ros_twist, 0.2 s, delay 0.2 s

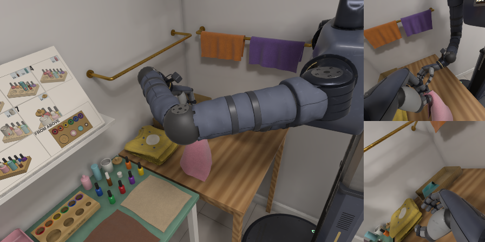R 462 -37 170, 76 56 -33, 59 -81 -1, 40, tips 15 19 125, 21 74 125, 4 75 125, -13 75 122, -27 77 109. L 476 116 332, -38 2 -92, 13 99 -3, 0, tips 17 -39 124, 23 -52 126, 6 -47 124, -13 -47 122, -27 -48 109. Base. Camera 95 819 858, 43 -70 -58, -88 -47 -8

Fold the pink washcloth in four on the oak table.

right_twist: {linear: {x: -0.003, y: 0.033, z: 0.002}, angular: {x: 0.05, y: -0.03, z: 0.18}}
right_gripper: {position: 0.041}
right_thumb: {thumb_x: 0.000, thumb_y: 0.000, thumb_z: 0.000}
right_index: {index_x: 0.000, index_y: 0.000, index_z: 0.000}
right_middle: {middle_x: 0.000, middle_y: 0.000, middle_z: 0.000}
right_ring: {ring_x: 0.000, ring_y: 0.000, ring_z: 0.000}
right_little: {little_x: 0.000, little_y: 0.000, little_z: 0.000}
left_twist: {linear: {x: -0.038, y: 0.011, z: -0.004}, angular: {x: 0.03, y: 0.04, z: -0.55}}
left_gripper: {position: 0.000}
left_thumb: {thumb_x: 0.000, thumb_y: 0.000, thumb_z: 0.000}
left_index: {index_x: 0.000, index_y: 0.000, index_z: 0.000}
left_middle: {middle_x: 0.000, middle_y: 0.000, middle_z: 0.000}
left_ring: {ring_x: 0.000, ring_y: 0.000, ring_z: 0.000}
left_little: {little_x: 0.000, little_y: 0.000, little_z: 0.000}
cmd_vel: {linear: {x: 0.000, y: 0.000}, angular: {z: 0.00}}
